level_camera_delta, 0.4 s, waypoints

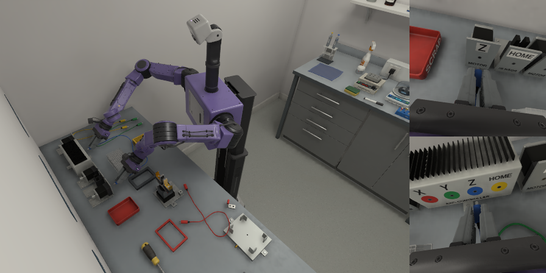R -609 1030 982, -56 66 -50, -67 0 74, 13. L -401 1031 749, -61 58 -55, -67 0 74, 13. Base. Camera 1933, 2 69 72, 100 -3 0

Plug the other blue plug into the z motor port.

R500500500500500500487 L500500500500500500487 B500500500
